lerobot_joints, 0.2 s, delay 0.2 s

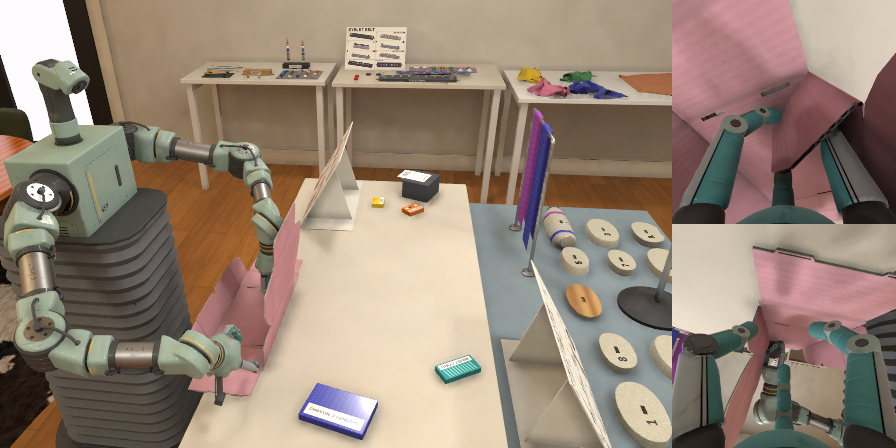R joints 51 56 -57 74 -88 86 0, 516 -299 66, 7 73 -68, -94 29 21, 66, tips 0 -41 147, 35 20 147, -35 20 146. L joints 81 10 -102 77 -122 89 48, 523 17 17, -1 1 -100, 99 11 0, 0, tips 0 3 145, 11 -4 145, -6 -5 145. Torso joints 349. Base. Camera 896 -1204 942, -13 86 -48, 99 14 -2
{"right_j1.pos": 51.3, "right_j2.pos": 55.9, "right_j3.pos": -56.7, "right_j4.pos": 74.4, "right_j5.pos": -88.2, "right_j6.pos": 85.9, "right_j7.pos": 0.5, "right_grip.pos": 46, "right_thumb_x.pos": 0.0, "right_thumb_y.pos": -41.2, "right_thumb_z.pos": 146.7, "right_index_x.pos": 34.9, "right_index_y.pos": 20.1, "right_index_z.pos": 146.6, "right_middle_x.pos": -35.4, "right_middle_y.pos": 20.2, "right_middle_z.pos": 146.3, "left_j1.pos": 80.8, "left_j2.pos": 10.4, "left_j3.pos": -102.1, "left_j4.pos": 76.8, "left_j5.pos": -122.0, "left_j6.pos": 89.4, "left_j7.pos": 47.8, "left_grip.pos": 0, "left_thumb_x.pos": 0.0, "left_thumb_y.pos": 3.0, "left_thumb_z.pos": 145.5, "left_index_x.pos": 11.2, "left_index_y.pos": -3.8, "left_index_z.pos": 144.8, "left_middle_x.pos": -5.7, "left_middle_y.pos": -5.4, "left_middle_z.pos": 145.5, "t1.pos": 349.3, "forward.pos": 0.0, "left.pos": 0.0, "turn_left.pos": 0.0}

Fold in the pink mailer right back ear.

{"right_j1.pos": 52.0, "right_j2.pos": 49.8, "right_j3.pos": -57.3, "right_j4.pos": 72.4, "right_j5.pos": -89.8, "right_j6.pos": 83.2, "right_j7.pos": 0.3, "right_grip.pos": 46, "right_thumb_x.pos": 0.0, "right_thumb_y.pos": -41.2, "right_thumb_z.pos": 147.1, "right_index_x.pos": 35.6, "right_index_y.pos": 20.0, "right_index_z.pos": 146.7, "right_middle_x.pos": -35.6, "right_middle_y.pos": 20.6, "right_middle_z.pos": 146.5, "left_j1.pos": 78.7, "left_j2.pos": 9.2, "left_j3.pos": -102.7, "left_j4.pos": 72.8, "left_j5.pos": -120.3, "left_j6.pos": 89.1, "left_j7.pos": 44.3, "left_grip.pos": 0, "left_thumb_x.pos": 0.0, "left_thumb_y.pos": -6.0, "left_thumb_z.pos": 140.0, "left_index_x.pos": -3.0, "left_index_y.pos": 1.9, "left_index_z.pos": 137.9, "left_middle_x.pos": 6.0, "left_middle_y.pos": 3.2, "left_middle_z.pos": 137.7, "t1.pos": 348.5, "forward.pos": 0.1, "left.pos": 0.0, "turn_left.pos": 0.0}
